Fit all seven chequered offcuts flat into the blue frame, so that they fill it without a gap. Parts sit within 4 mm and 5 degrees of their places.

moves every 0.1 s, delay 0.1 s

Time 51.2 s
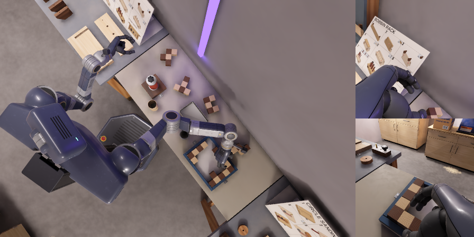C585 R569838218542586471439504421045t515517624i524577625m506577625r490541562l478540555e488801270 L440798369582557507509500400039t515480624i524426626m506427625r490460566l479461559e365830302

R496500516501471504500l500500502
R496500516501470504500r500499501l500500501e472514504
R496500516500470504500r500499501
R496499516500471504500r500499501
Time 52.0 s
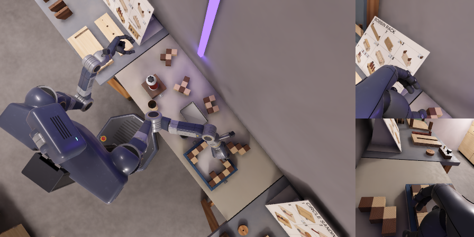C585 R566839235539591512523503403046t515517624i524577625m506577625r490540566l479539559e466814271 L440798369582557507509500400039t515480624i524426626m506427625r490460566l479461559e365830302

R498500517498470504500
R498499517498470503500
R498499517498471503500
R498500518497471502500
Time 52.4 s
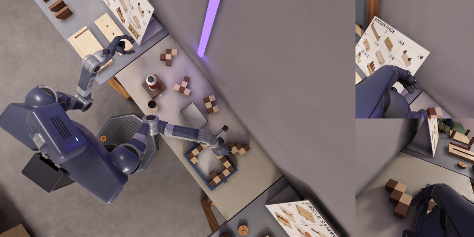C585 R565839244524594525567502426046t515517624i524577625m506577625r490540566l479539559e462819265 L440798369582557507509500400039t515480624i524426626m506427625r490460566l479461559e365830302

R497500519497470502500
R497500518497470502500e506502495
R498499518497470501500
R498499519497470501500
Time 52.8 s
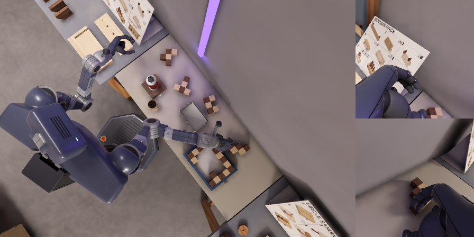C585 R564839252509596528593502463046t515517624i524577625m506577625r490540566l479539559e465820262 L440798369582557507509500400039t515480624i524426626m506427625r490460566l479461559e365830302

R497500519496470500500
R497500519496471500500
R497499519497471500500
R497499519497470499500
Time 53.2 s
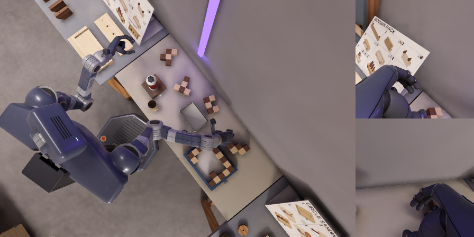C585 R562839261497597523600502506046t515517624i524577625m506577625r490540566l479539559e470819260 L440798369582557507509500400039t515480624i524426626m506427625r490460566l479461559e365830302

R497500519497470498500
R497500519497471498500
R497499519497471498500e516491502
R497499519497470498500
